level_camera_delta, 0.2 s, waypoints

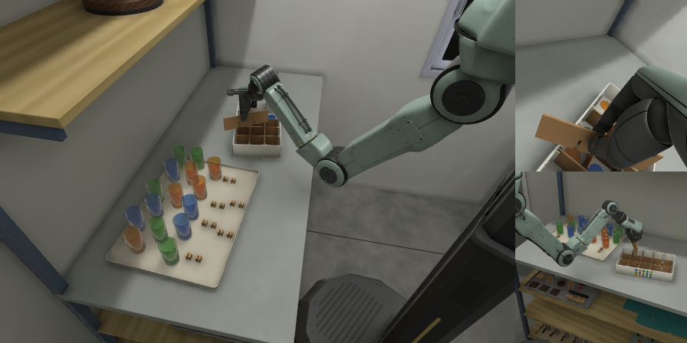R -47 670 1003, -14 99 5, -15 -7 99, 0, tips 20 46 148, 22 63 150, 8 54 76, -13 51 67. Base. Camera 817, 1 69 72, 100 -1 0

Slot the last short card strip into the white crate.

R513500552501512499500t501509497i501493497m500500500r500500500 B500500500
